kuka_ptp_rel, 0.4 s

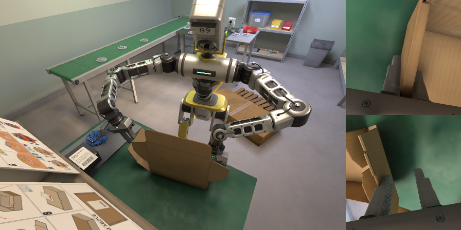R joints 75 59 -75 90 105 -79 27, 474 -254 100, 0 43 -90, 1 -90 -43, 33. L joints 87 38 -108 109 55 -66 82, 486 136 24, 43 0 -90, 0 -100 0, 9. Torso joints 407. Base. Camera 906 131 730, -70 -27 -66, -34 94 -3

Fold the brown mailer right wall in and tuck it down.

R: PTP_REL {A1 0.99, A2 -3.71, A3 1.11, A4 3.40, A5 -0.44, A6 0.95, A7 7.33}
R: GRIP(79.6)
L: PTP_REL {A1 0.03, A2 -0.03, A3 0.01, A4 0.04, A5 0.00, A6 -0.06, A7 0.04}
L: GRIP(0.0)
